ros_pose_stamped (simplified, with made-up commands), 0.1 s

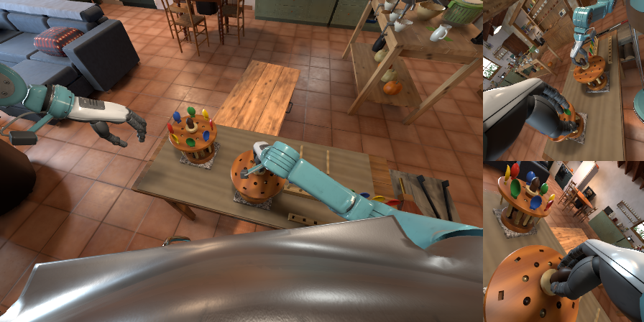R 387 -110 255, 1 -1 -100, 100 0 1, 25, tips 15 25 124, 21 66 125, 3 65 125. L 407 249 425, 0 0 -100, -39 92 0, 28, tips 15 -25 125, 22 -68 126, 4 -68 125. Base. Camera 86 -8 782, 52 -7 -85, -13 -99 0
right_pose: {position: {x: 0.3866, y: -0.1100, z: 0.2550}, orientation: {x: 0.708, y: 0.706, z: 0.000, w: 0.005}}
right_gripper: {position: 0.0255}
right_thumb: {thumb_x: 0.0148, thumb_y: 0.0253, thumb_z: 0.1243}
right_index: {index_x: 0.0213, index_y: 0.0663, index_z: 0.1250}
right_middle: {middle_x: 0.0035, middle_y: 0.0653, middle_z: 0.1252}
left_pose: {position: {x: 0.4073, y: 0.2493, z: 0.4251}, orientation: {x: -0.199, y: 0.980, z: -0.001, w: 0.000}}
left_gripper: {position: 0.0280}
left_thumb: {thumb_x: 0.0147, thumb_y: -0.0252, thumb_z: 0.1248}
left_index: {index_x: 0.0215, index_y: -0.0684, index_z: 0.1258}
left_middle: {middle_x: 0.0037, middle_y: -0.0681, middle_z: 0.1253}
base: {forward: 0.0000, left: 0.0000, turn_left: 0.000}

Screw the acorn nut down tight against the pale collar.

right_pose: {position: {x: 0.3853, y: -0.1108, z: 0.2550}, orientation: {x: 0.520, y: 0.854, z: -0.001, w: 0.001}}
right_gripper: {position: 0.0318}
right_thumb: {thumb_x: 0.0149, thumb_y: 0.0220, thumb_z: 0.1243}
right_index: {index_x: 0.0213, index_y: 0.0694, index_z: 0.1250}
right_middle: {middle_x: 0.0034, middle_y: 0.0684, middle_z: 0.1253}
left_pose: {position: {x: 0.4075, y: 0.2490, z: 0.4252}, orientation: {x: -0.199, y: 0.980, z: -0.001, w: 0.000}}
left_gripper: {position: 0.0281}
left_thumb: {thumb_x: 0.0149, thumb_y: -0.0245, thumb_z: 0.1248}
left_index: {index_x: 0.0215, index_y: -0.0676, index_z: 0.1258}
left_middle: {middle_x: 0.0037, middle_y: -0.0685, middle_z: 0.1253}
